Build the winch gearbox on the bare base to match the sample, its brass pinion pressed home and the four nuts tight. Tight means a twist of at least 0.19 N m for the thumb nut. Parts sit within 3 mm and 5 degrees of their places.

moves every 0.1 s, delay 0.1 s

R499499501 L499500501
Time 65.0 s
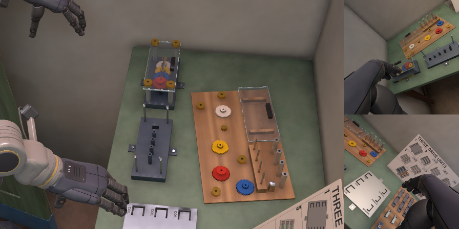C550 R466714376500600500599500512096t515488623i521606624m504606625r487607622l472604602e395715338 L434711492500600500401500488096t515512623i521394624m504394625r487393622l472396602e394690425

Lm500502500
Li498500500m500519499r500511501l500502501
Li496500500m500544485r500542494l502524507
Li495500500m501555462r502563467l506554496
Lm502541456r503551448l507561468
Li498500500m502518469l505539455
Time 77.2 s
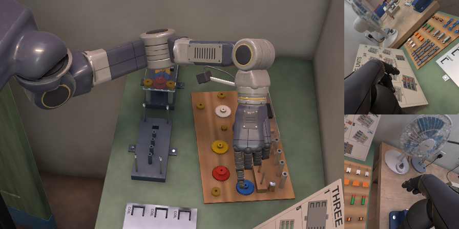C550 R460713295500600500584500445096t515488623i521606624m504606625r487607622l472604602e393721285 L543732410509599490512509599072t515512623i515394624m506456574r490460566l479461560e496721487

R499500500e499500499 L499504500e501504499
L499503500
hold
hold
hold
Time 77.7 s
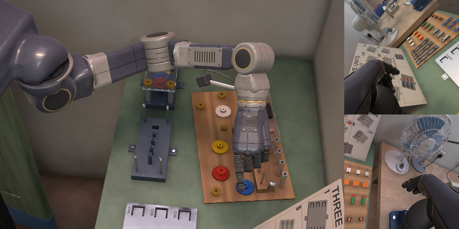C550 R460713295500600500584500445096t515488623i521606624m504606625r487607622l472604602e393720285 L543734410509599489512509599072t515512623i515394624m506456574r490460566l479461560e496722487

L500495501t500494502i500506502
L502491503t500488501i500511501
L510498507501501501500i500512501
L519510512502502502500t500489500i500511500
R499500500 L527520518503503503500t500489500i500512500
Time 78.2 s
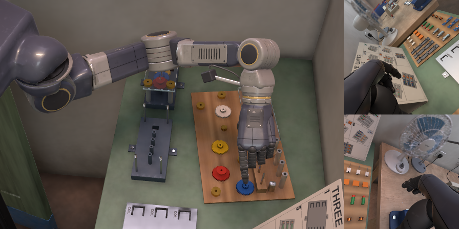C550 R459713295500600500584500445096t515488623i521606624m504606625r487607622l472604602e393721285 L546733413507599490513509599054t515501624i516407625m506456574r490460566l479461560e497721486

L533526522504503503500t500488500i500512500
L534530522504503503500t500488500i500511500
L531533520504503503500t500489500i500512500
L525535517504503502500t500490500i500512500e511493479
L520537513503502501500t500491500i500505500
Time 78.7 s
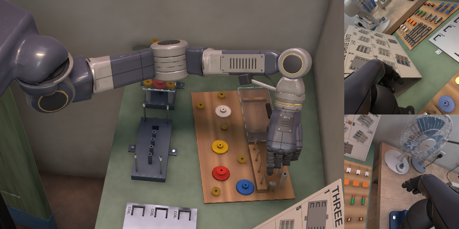C550 R460713295500600500584500445096t515488623i521606624m504606625r487607622l472604602e393721285 L564750424500600497519503598028t515484625i516425626m506456574r490460566l479461560e502719477

L513539509t500492500i500505500
L507539505t501492498i501511497m500500499r500500499l500500499
L503529503t500499500i500503500m500500501r499500500
L500518501t500491498i500509498m500500499r500500499
L498509500t501480494i502517494m500500497r500500497l500499498
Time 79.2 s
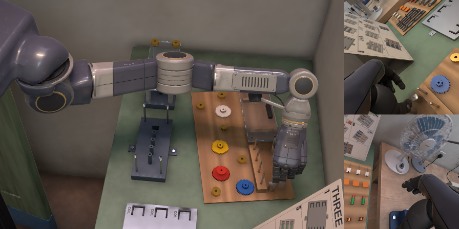C550 R460713295500600500584500445096t515488623i521606624m504606625r487607622l472604602e393721285 L569769428499600498520502598013t516474624i516435625m506457574r490460566l479461559e505723470

L498503500t499501501i499497501m500500501r500500501l500500501
Lt499508502m500500502r500500501l500500501
hold
hold
L498504500
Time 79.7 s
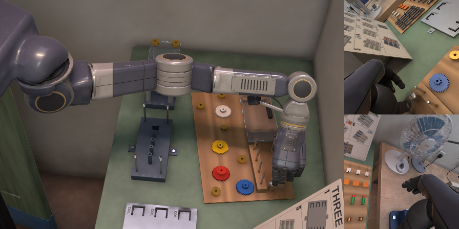C550 R460713295500600500584500445096t515488623i521606624m504606625r487607622l472604602e393721285 L569771428500600498520502598013t515473624i515433626m506456574r490460566l479461560e504724470

L498509500
L498515500
L498517500500499500500
L498514500
L499509500
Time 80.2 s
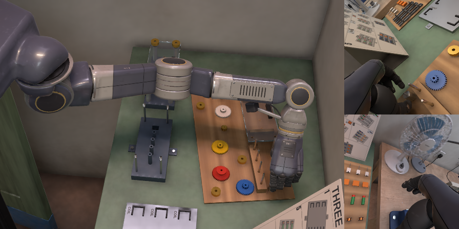C550 R460713295500600500584500445096t515488623i521606624m504606625r487607622l472604602e393721285 L569778428499600499519502598014t515474624i515433626m506456575r490460566l479461560e504727469

hold
hold
L498499500
Lt500495500i500506500
hold
Lt500495500i500507500
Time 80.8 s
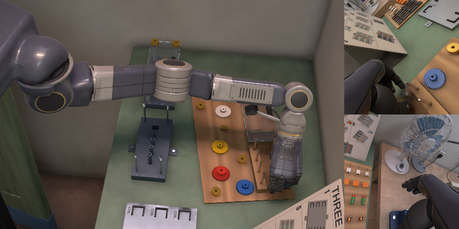C550 R460713295500600500584500445096t515488623i521606624m504606625r487607622l472604602e393721285 L569779427500600498519502598011t515472624i515435626m506456574r490460566l479461560e504728469

Lt500496500i501507500
Lt500496500i501507500
Lt500496500i501507500
Lt501497499i501505498
Lt501490497i502511495m500500498r500500498l500500498
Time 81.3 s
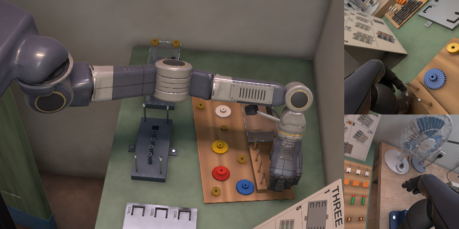C550 R460713295500600500584500445096t515488623i521606624m504606625r487607622l472604602e393721285 L569779427500600498519502598003t515468625i516443627m506456574r490460566l479461560e504728469

Lt502484494i503516492m500500497r500500497l501500497
Lt502482494i503517493m500500497
Lm500500497r500500497l501499497
Lm500500497r500500497
Lm500500497l500500498
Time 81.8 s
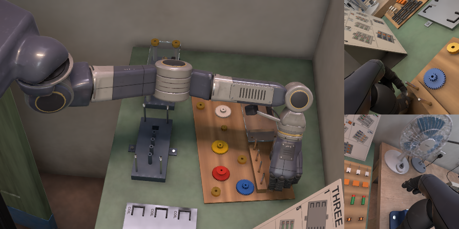C550 R460713295500600500584500445096t515488623i521606624m504606625r487607622l472604602e393721285 L569780427500600498519502598002t515467624i517444625m506456571r490460562l479460556e504728469

Lm500500497r500500497l500500498
hold
L499496500m500500497r500499497l500499498
L499490500
L498479500m500500497r500499498l500499498
L498465500e502483505
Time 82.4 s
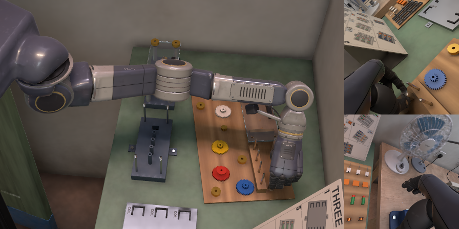C550 R460713295500600500584500445096t515488623i521606624m504606625r487607622l472604602e393721285 L569778427499600498519502598002t515467624i517444625m506456566r490459558l479460553e504728469

L497457500
L496454500t503483494m500499498r499499499l500499499
L488461499
L476473498
L464486498r500498499e483512530
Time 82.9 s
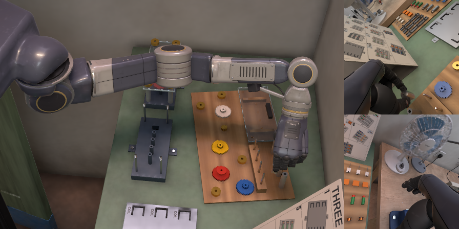C550 R460713295500600500584500445096t515488623i521606624m504606625r487607622l472604602e393721285 L567757427500600499519501598002t515467624i517444626m506455563r490458556l478458551e504720473

L457495498e479516532
L460499497
L471500497
L483500498
hold
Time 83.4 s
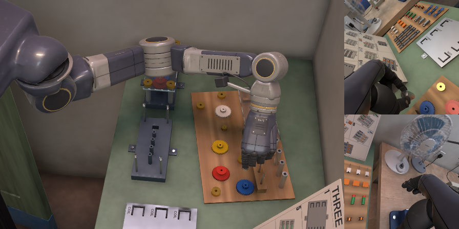C550 R459713295500600500584500445096t515488623i521606624m504606625r487607622l472604602e393721285 L547753426500600499519501598002t515466624i517444626m506455562r490457555l478458551e494728488

hold
hold
hold
B500500504
B499501514
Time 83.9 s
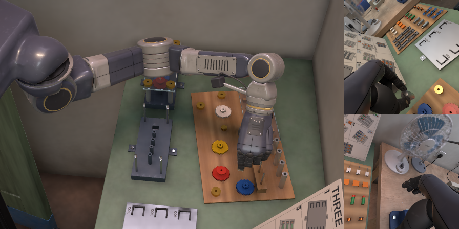C550 R460713295500600500584500445096t515488623i521606624m504606625r487607622l472604602e393721285 L547753426500600498519502598002t515466624i517444626m506455562r490457555l478458551e494728488

B497502528
B496503542
B495504554
B494505563
B494505569
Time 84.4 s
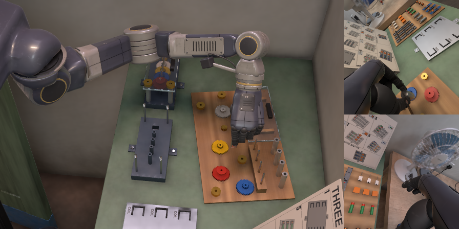C550 R475713309500600500591500458096t515488623i521606624m504606625r487607622l472604602e414721290 L542753451500600499504501600002t515466624i517444626m506455562r490457555l478458551e478728508

B494505571
B494505569
B494505563
B495504555
B496504545
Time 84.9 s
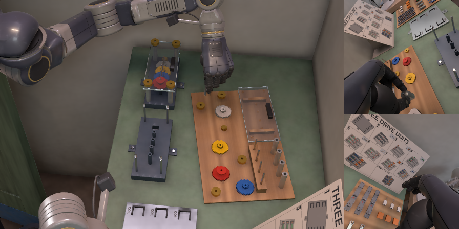C550 R496713337500600500598500481096t515488623i521606624m504606625r487607622l472604602e438721302 L527753490500600498480502598002t515466624i517444626m506455562r490457555l478458551e454728528

B497503532
B498501517
hold
L499498497501500500500t504483494
hold
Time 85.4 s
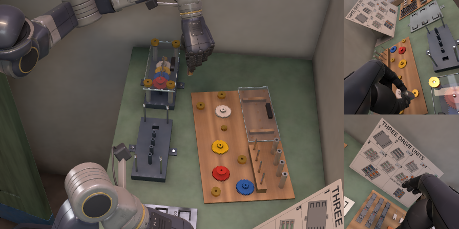C550 R503713349500600500600500491096t515488623i521606624m504606625r487607622l472604602e448721309 L518753505500600498470502596002t515466624i517444626m506455562r490457555l478458551e442728536

hold
hold
hold
hold
hold
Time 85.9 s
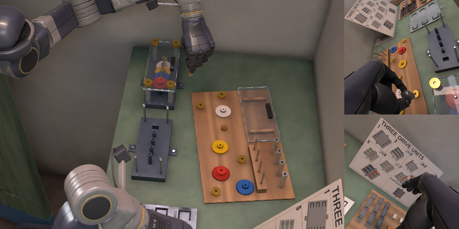C550 R503713349500600500600500491096t515488623i521606624m504606625r487607622l472604602e448721309 L518753505500600499470501596002t517466624i517444626m506455562r490457555l478458551e442728536

L499492499
L498484498
L493478492500502500500
L488478484500505500500
L481489473500510499500
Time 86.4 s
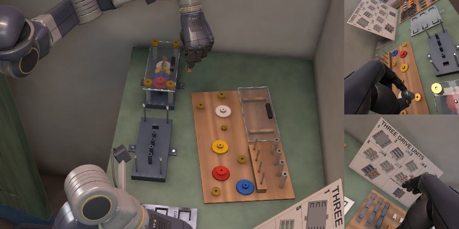C550 R503713349500600500600500491096t515488623i521606624m504606625r487607622l472604602e448721309 L516746503500600499473501596002t517466624i517444626m506455562r490457555l478458550e443725536

L475503465499514499500e497509499
L472511461499515499500e496513498
L472515460499515499500e498516496
L474521463499516499500
L477525468499516499500t501483494
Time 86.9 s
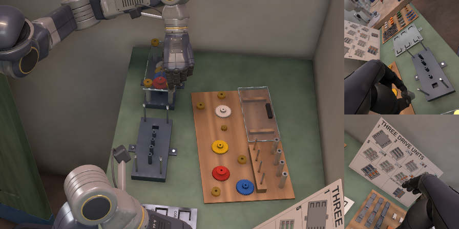C550 R503713349500600500600500491096t515488623i521606624m504606625r487607622l472604602e448721309 L502752481502600498502502600002t517466624i517444626m506455562r490457555l478458550e441733534

L483527476499510500500
L488527484500504500500
L492528491500502500500e492515496
L495528495e492513497
L497523498
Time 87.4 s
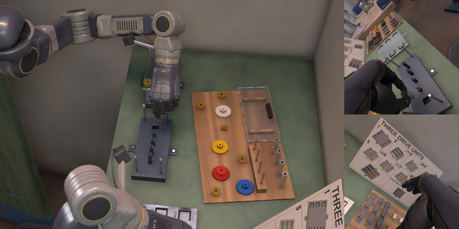C550 R503713349500600500600500491096t515488623i521606624m504606625r487607622l472604602e448721309 L496766473502600497513502599002t516466624i517444626m506455562r490457555l478458550e438741532

L498516499
L499509499
L499504500
hold
hold
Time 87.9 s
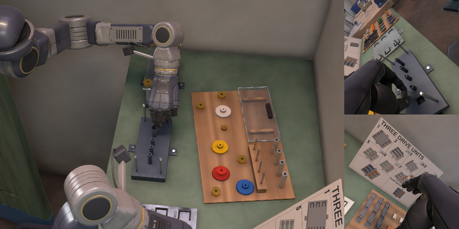C550 R503713349500600500600500491096t515488623i521606624m504606625r487607622l472604602e448721309 L496772473502600497513503599002t516466624i517444626m506455562r490457555l478458550e436745530

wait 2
L497501502500499500500
L495504505500498500500
L494505506500498500500
L494504505500498500500
L496504503
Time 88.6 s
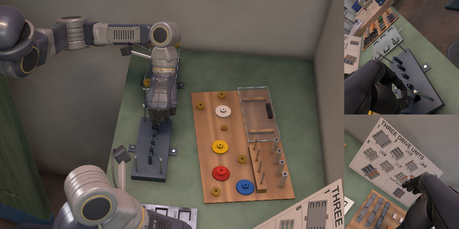C550 R503713349500600500600500491096t515488623i521606624m504606625r487607622l472604602e448721309 L494774474502600497510503599002t516466624i517444626m506455562r490457555l478458550e433747531

L498504501
L499504500
L499505500
hold
hold
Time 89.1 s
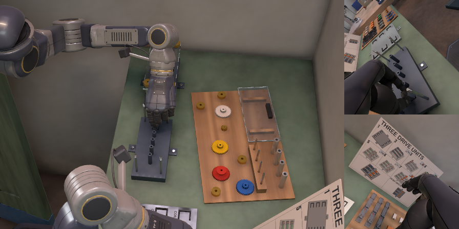C550 R503713349500600500600500491096t515488623i521606624m504606625r487607622l472604602e448721309 L493777475502600497509503600002t516466624i517444626m506455562r490457555l478458550e431748530

hold
L499502500
L499506500
L499507500
L499505500t501488496i501513495
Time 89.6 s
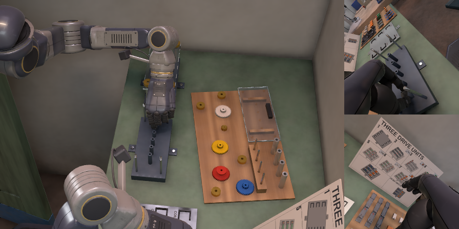C550 R503713349500600500600500491096t515488623i521606624m504606625r487607622l472604602e448721309 L493779475502600497509503600002t516466624i517444626m506455562r490457555l478458550e431749530

Lt500496499i500505499
L499500500t500501500i500499500
Lt500502500i501498500
Lt500503500i500497500
hold
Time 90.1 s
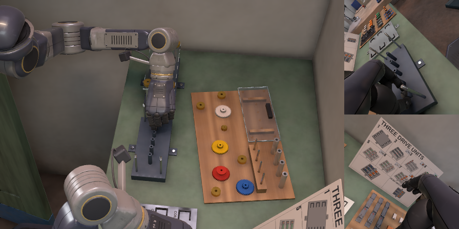C550 R503713349500600500600500491096t515488623i521606624m504606625r487607622l472604602e448721309 L494780475502600497509503600005t516469624i517441626m506455562r490457555l478458550e430750530

Li500498500
Lt500499500i500496500m500500502r500501501l500501501
hold
Li499495500
Li499495500r500500501
Li499494500
hold
L499499498t500503500i499490501m500500502r500500502l501500501
L499492498i498489501l501502503
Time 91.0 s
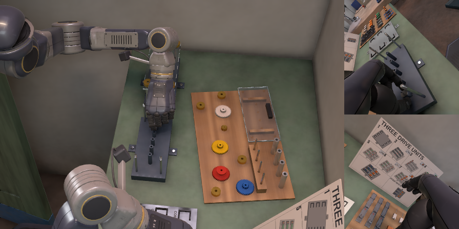C550 R503713349500600500600500491096t515488623i521606624m504606625r487607622l472604602e448721309 L493780476502600497509503600007t516469624i516439624m506455564r490458557l478459552e430750530

L499482498t500503500i498488501m500502505r500503504l501501505e506489505
L501469498i498491501m500501504r500503504l500501503e510483507
L503458500500499500500t499501500i499499500r500502504l500500502e515479507
L509460500500498500500i500505500m500500502l500500502e519478505
L516469501500496500500i501506500m500500502r500500502e520480502
